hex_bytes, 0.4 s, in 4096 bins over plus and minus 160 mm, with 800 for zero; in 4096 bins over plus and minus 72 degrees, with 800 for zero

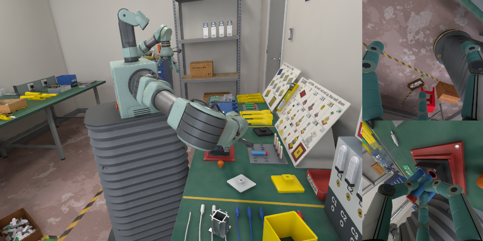R 152 451 860, 0 64 77, -87 37 -31, 13, tips 0 -17 146, 9 6 143, -12 10 146. L -102 217 1493, 0 100 0, 76 0 -66, 142, tips 0 82 147, 71 -41 147, -71 -41 147. Base. Camera 532, -3 37 93, 100 8 0

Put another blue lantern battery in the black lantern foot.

806804807800800800FFF8007E880E82781A80F7D7813815800800800800800800000800800800800800800800800800800800800
